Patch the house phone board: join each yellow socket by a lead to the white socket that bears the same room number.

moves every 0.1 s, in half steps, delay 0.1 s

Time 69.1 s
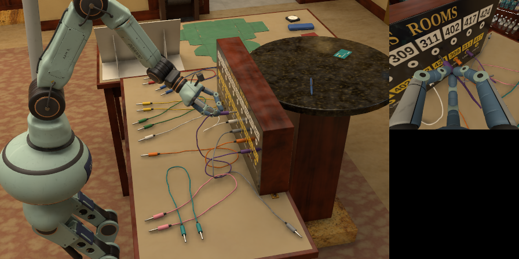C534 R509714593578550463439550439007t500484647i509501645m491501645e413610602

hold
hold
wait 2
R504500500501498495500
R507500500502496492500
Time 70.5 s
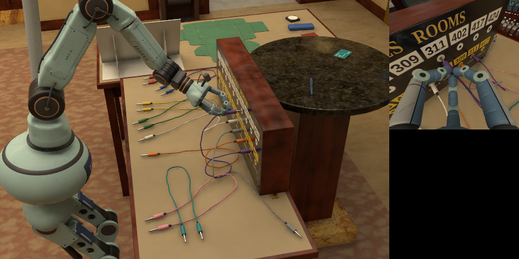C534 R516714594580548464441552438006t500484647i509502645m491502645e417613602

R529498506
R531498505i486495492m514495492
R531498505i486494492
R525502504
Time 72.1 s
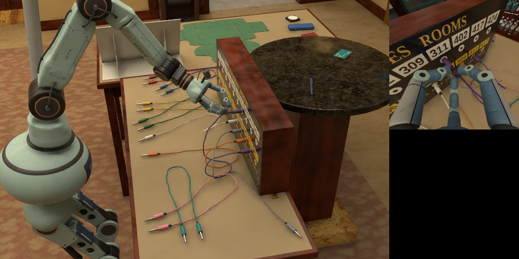C534 R514711595579548462439553442017t500484647i514508647m485508647e414611603

R438514430524548502500
R451526415526552501500
R460530412525552499500
R466534406526552497500
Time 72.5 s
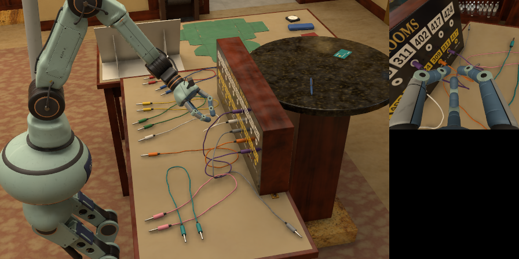C534 R500713582564556448425560473016t500484647i514508647m486508647e409608600

R471534406525552495500
R471536403524552493500
R472538405522552490500
R472538405521552488500
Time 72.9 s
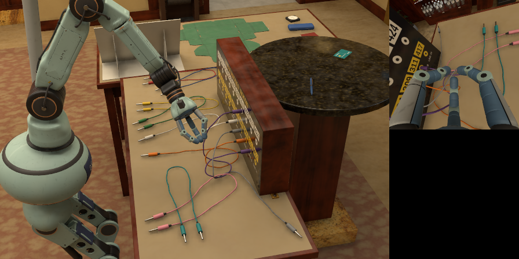C534 R492721561544565438425565515016t500484647i514508647m486508647e413610595

R472538405521550485500
R474538404519548484500
R474542404518548483500
R475548406514546480500
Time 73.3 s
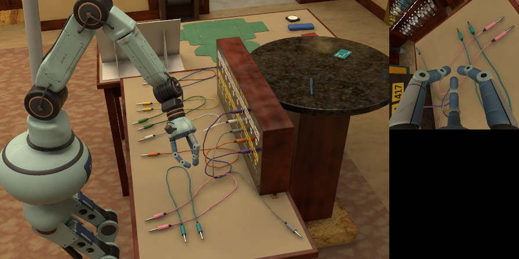C534 R486729540527571435445567550016t500484647i514508647m486508647e419613587

R475552406512546481500
R481556416509538483500
R484560426507530484500
R492554447504520491500
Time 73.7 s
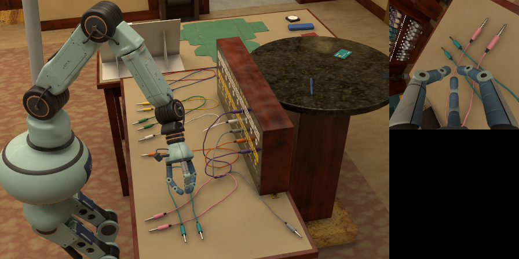C534 R480741520516575435475566570016t500484647i514508647m486508647e426620577

R496542465501512495500
R500526484
R500514493
R501506497
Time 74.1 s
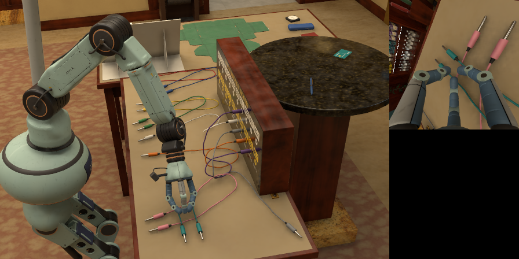C534 R479750512513575435485566574016t500484647i514508647m486508647e432627571

hold
hold
hold
hold
R497500488503502501500
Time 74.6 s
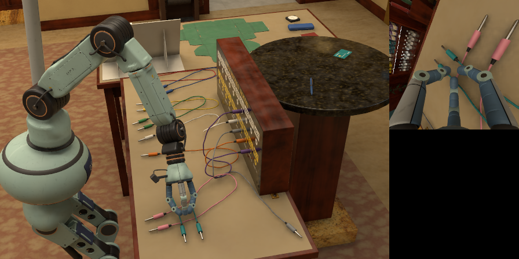C534 R479751511513575435485566574016t500484647i514508647m486508647e432628570

R496502473
R492510463504502502500
R493518460505502501500
R496526473
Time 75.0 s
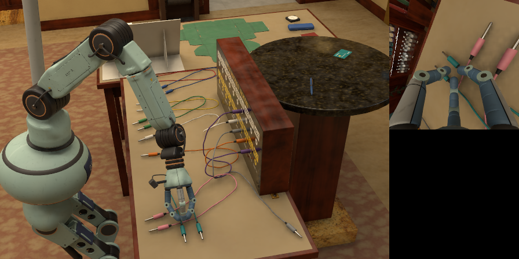C534 R478752505511577437486564576016t500484647i514508647m486508647e432628567

R495532484
R499526494
R501514497
Rm500503501
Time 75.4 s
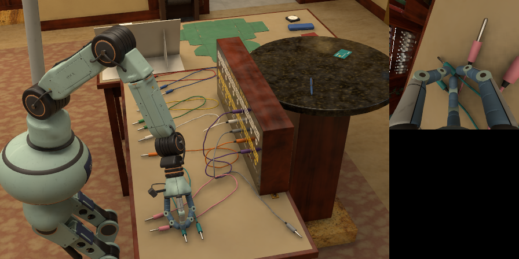C534 R477757503511577438486563576014t500484647i513505646m487505646e434632563

R501508497i501505501
Rt500501500m499505501
Ri502506501m499506501
Ri502507502m499507502
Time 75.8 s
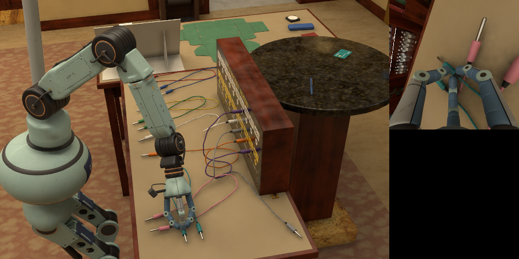C534 R477757503512577438486563576013t500484647i513504645m487504645e434632563

Ri489497498m511497498
Ri479492490m521492490
hold
Rt500503499i485496492m515495492
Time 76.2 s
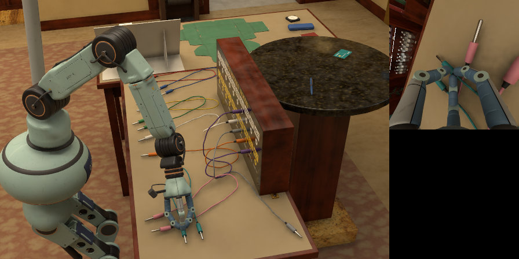C534 R477758502511577438486563576007t500483647i509501645m492502645e434633563

Rm514497492
Rm513497493
hold
hold
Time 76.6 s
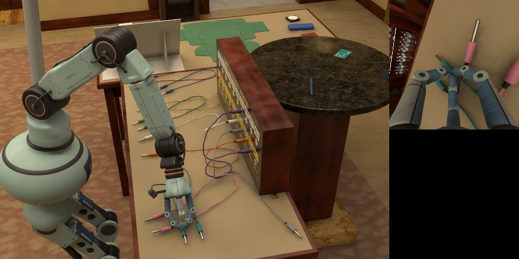C534 R477758502511577438486563576007t500482647i509501645m492501645e435633563

hold
hold
R501488502
R501468506503500501500
R500438521504494502500
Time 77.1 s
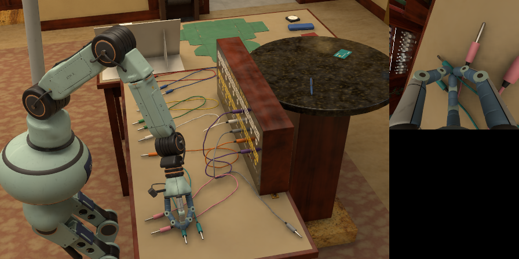C534 R477756503511578438486563576007t500483647i509501645m492502645e434632563

R501420541507486505500t500502499
R501418569511474510500
R502426591512466512500
R504440606511462515500
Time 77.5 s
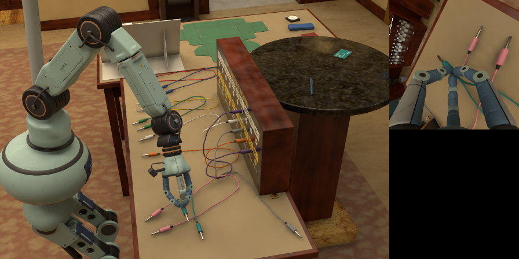C534 R478740514516582444472558577007t500484647i509501645m492502645e425620570

R505456615510460517500t500501500
R506468617507460519500
R505474620502458520500
R505480620497458518500
